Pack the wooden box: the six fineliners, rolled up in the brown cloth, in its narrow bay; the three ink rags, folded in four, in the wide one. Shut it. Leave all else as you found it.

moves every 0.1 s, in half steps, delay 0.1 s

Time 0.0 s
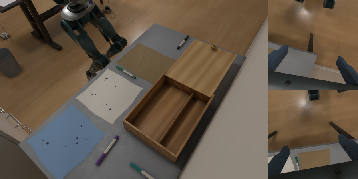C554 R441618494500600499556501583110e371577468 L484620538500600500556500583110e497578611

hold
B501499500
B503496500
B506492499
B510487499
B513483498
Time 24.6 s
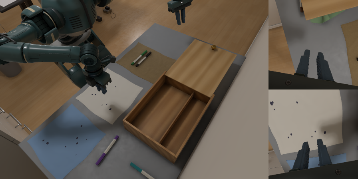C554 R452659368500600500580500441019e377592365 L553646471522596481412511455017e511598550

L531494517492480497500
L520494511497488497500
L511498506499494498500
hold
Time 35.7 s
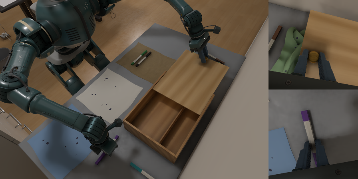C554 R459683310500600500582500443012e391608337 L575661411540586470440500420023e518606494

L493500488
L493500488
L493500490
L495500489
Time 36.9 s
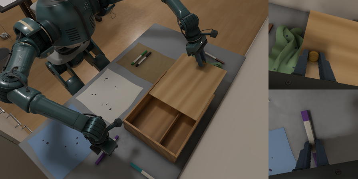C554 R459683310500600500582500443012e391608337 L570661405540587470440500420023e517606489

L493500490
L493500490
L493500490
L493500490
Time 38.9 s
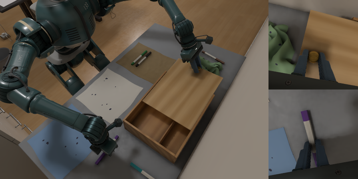C554 R459683310500600500582500443012e391608337 L563661395540587470439500420023e515606482

L493500490
L493500488
L493500488
L493500490
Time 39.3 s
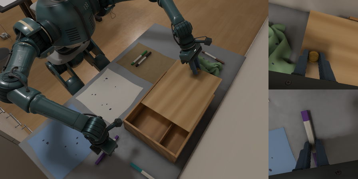C554 R459683310500600500582500443012e391608337 L561661393540587470439500420023e515605480

L494500492
L493500490
L493500490
L493500490
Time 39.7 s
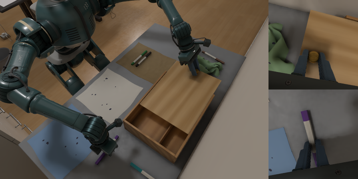C554 R459683310500600500582500443012e391608337 L560661391540587470439500420023e514605478

L493500490
L493500490
L493500490
L493500490
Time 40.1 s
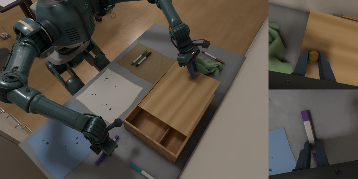C554 R459683310500600500582500443012e391608337 L558661389540587470439500420023e514606477

L493500488
L493500490
L493500490
L495500489
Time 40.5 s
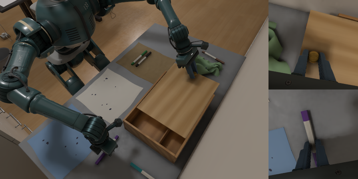C554 R459683310500600500582500443012e391608337 L557661387540587470440500420023e513606475

L493500490
L493500490
L493500490
L493500490
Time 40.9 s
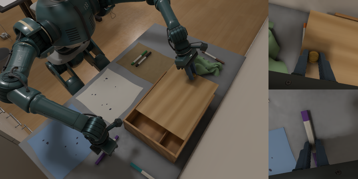C554 R459683310500600500582500443012e391608337 L555661385540587470439500420023e512606473

L493500490
L493500490
L493500490
L493500490
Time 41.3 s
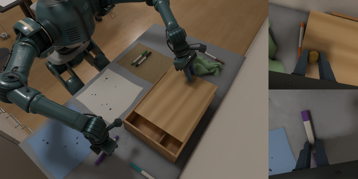C554 R459683310500600500582500443012e391608337 L554661383540587470439500420023e512606471

L493500490
L493500490
L493500490
L493500490
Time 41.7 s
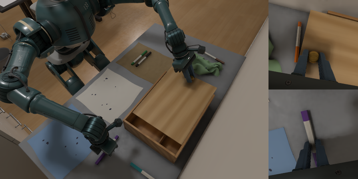C554 R459683310500600500582500443012e391608337 L552661381540587470439500420023e511606469

L493500490
L493500490
L493500490
L493500490
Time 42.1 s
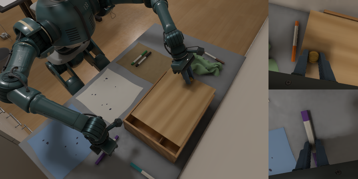C554 R459683310500600500582500443012e391608337 L551661379540587470439500420023e510606468

L493500488
L493500490
L495500489
L495500489
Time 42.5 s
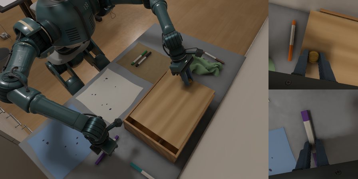C554 R459683310500600500582500443012e391608337 L549661377540587470440500420023e509606466

L495500489
L497500493
hold
hold
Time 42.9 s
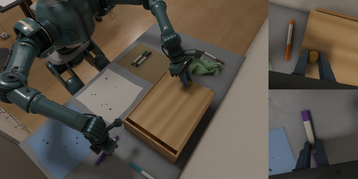C554 R459683310500600500582500443012e391608337 L548661375540587470440500420023e508606464

hold
L498500496
L498500495
L497500493
L497500493
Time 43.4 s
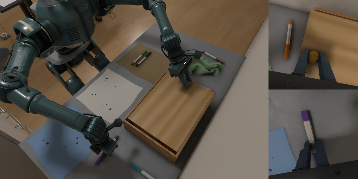C554 R459683310500600500582500443012e391608337 L547661374540587470439500420023e508606464

L498500495
hold
hold
L501500497500500500517
hold
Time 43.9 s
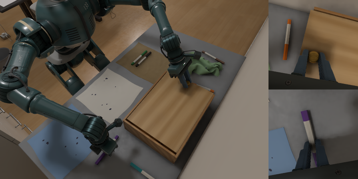C554 R459683310500600500582500443012e391608337 L547661374540587470439500420023e507607463

hold
hold
hold
hold
hold
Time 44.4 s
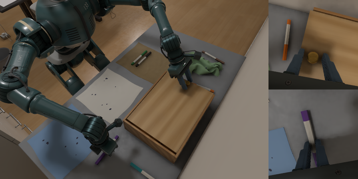C554 R459683310500600500582500443012e391608337 L547661373540587470439500420040e507607463

L494486507500500500495
L489472514
L498468529501502502495
L511478545504504505495
